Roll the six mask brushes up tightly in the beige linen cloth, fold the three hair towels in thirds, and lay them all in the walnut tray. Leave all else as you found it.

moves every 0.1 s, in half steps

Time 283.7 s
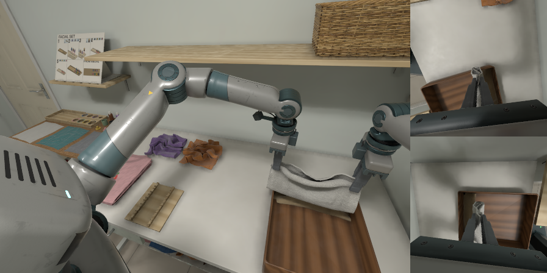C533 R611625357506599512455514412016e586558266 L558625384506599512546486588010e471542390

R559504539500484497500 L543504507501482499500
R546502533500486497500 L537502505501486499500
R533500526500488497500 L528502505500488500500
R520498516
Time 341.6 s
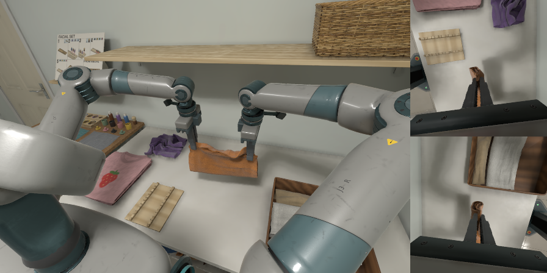C533 R534620394505599513463514408009e581543317 L480620415504599513537487592008e392543406

R499498498500500500497 L497498499
R499498498500500500497
hold
hold
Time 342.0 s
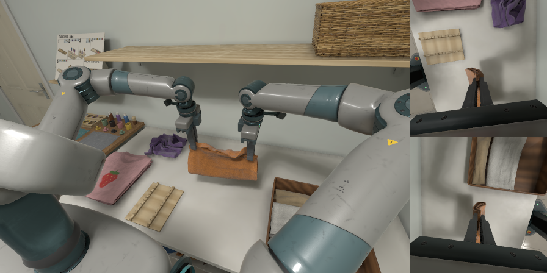C533 R535620394505599513463514408009e581543317 L480620415505599513537486592008e392543406

hold
hold
R497498499502500499497
R497498499502500499497
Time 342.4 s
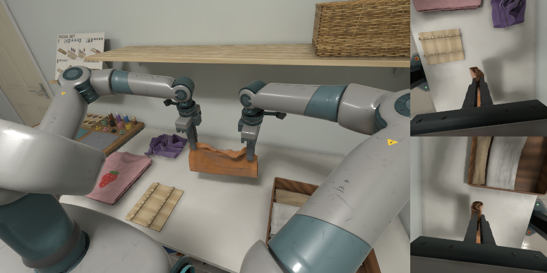C533 R535620394505599513463514408009e581544317 L480620415505599513537486592008e392543406

hold
R499498496500500500497
R499498496500500500497
R499498498500500500497
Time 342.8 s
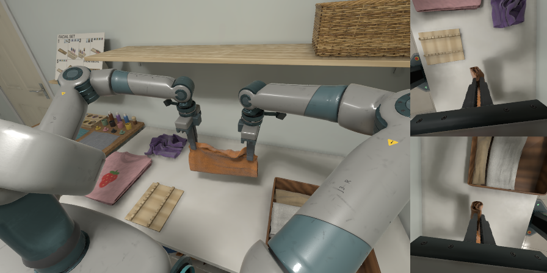C533 R535620394505599513463514408009e581544317 L480620415505599513537486592008e392543406

hold
hold
hold
hold
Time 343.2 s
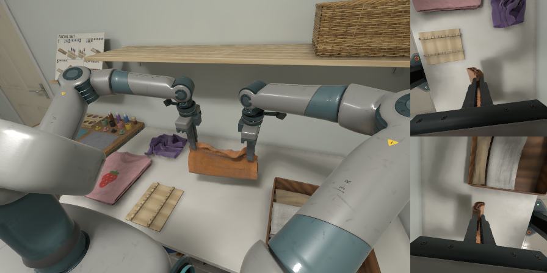C533 R535620394505599513463514408009e581544317 L480620415505599513537486592008e392543406

hold
hold
hold
hold
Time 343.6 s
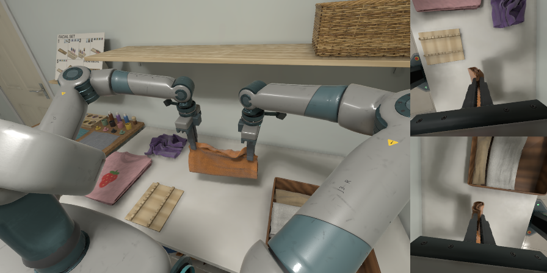C533 R535620394505599513463514408009e581544317 L480620415505599513537486592008e392543406

hold
hold
hold
B499500495
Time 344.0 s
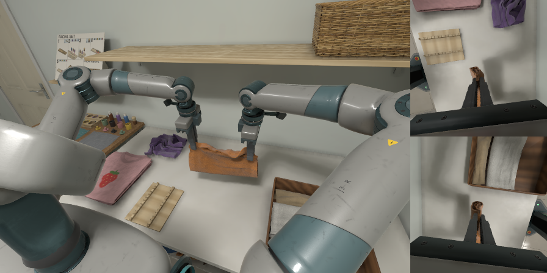C533 R535620394505599513463514408009e581544317 L480620415505599513537486592008e392543406

B498499482
B496498466
R500496496500500500497 B493498451
R502498495500500500497 B491498439
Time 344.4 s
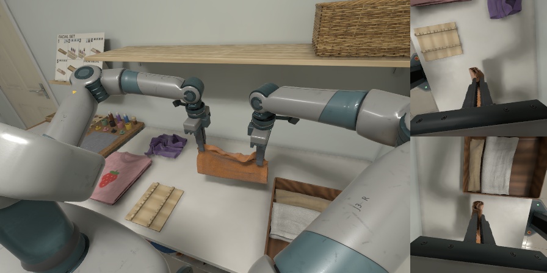C533 R544620384506599512456514411009e584543303 L492620410506599512544487589008e403543408

R499496494502500499497 B491497430
R498496497503500501497 B491497427
R499498498503500501497 B490497428
R498498501500500500497 B490498432
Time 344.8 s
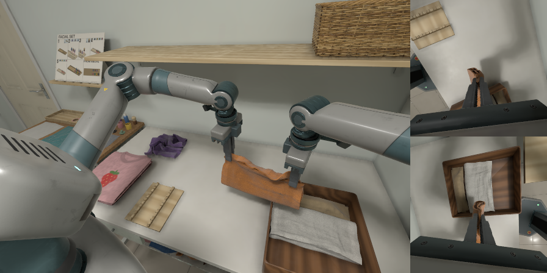C533 R564620356508599512439514422009e587544268 L518620392508599511561486578008e431543408

R494496499500502500497 B492498440
R494496500500502500497 B494498452
B496498467
R497500503499500499497 B498499484
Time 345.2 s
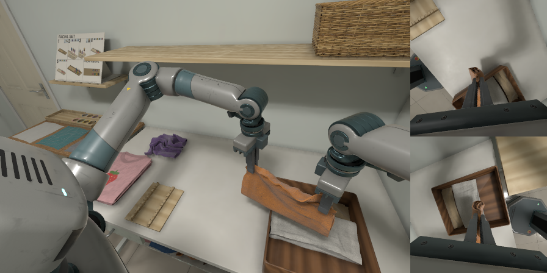C533 R574620333510599511428514432009e584544244 L534620376509599510572486568008e450543405

hold
R497498503499500499497
hold
L497496497500502500500
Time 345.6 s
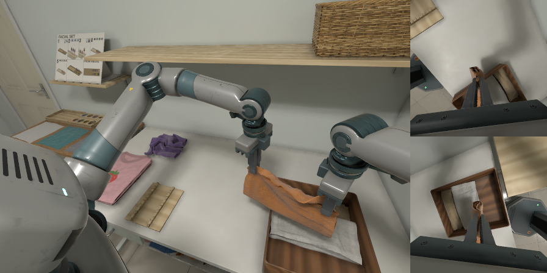C533 R575620333510599510428514432008e584544243 L534620376510599510572486568008e451543405

L498496496
R497498497
hold
hold
